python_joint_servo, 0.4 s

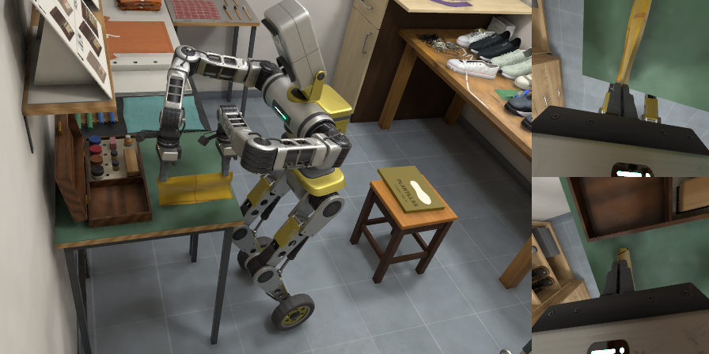R joints 102 19 -105 86 -83 69 76, 505 -21 909, 16 15 -98, -15 -97 -17, 2. L joints 105 11 -100 116 -79 87 92, 301 17 909, 3 18 -98, -17 -97 -18, 2. Torso joints 350. Base. Camera 885 1103 1965, -43 -63 -65, -88 46 14
right.servo_j([1.776, 0.331, -1.824, 1.509, -1.457, 1.199, 1.324])
right.gripper.move(0.002)
left.servo_j([1.829, 0.188, -1.752, 2.022, -1.387, 1.525, 1.612])
left.gripper.move(0.002)
torso.move(0.350)
base.move(0.000, 0.000, 0.000)

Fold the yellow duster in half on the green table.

right.servo_j([1.695, 0.528, -1.876, 1.654, -1.553, 1.069, 1.285])
left.servo_j([1.735, -0.060, -1.832, 1.839, -1.457, 1.497, 1.682])
